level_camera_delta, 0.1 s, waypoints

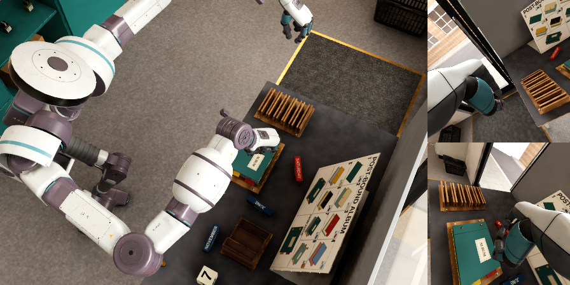R 144 1380 729, -1 100 0, 96 1 29, 3, tips 24 40 134, 27 71 136, 9 55 79. L 269 1249 1128, -1 100 -1, -87 0 49, 2, tips 21 -41 153, 24 -74 155, 9 -54 92. Base. Camera 2372, -1 87 49, 100 1 0

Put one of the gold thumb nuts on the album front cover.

R546539546501494499497t501507497i501495497m500500500 L500500499500500500501t500501501i500500500m500500500 B500500500
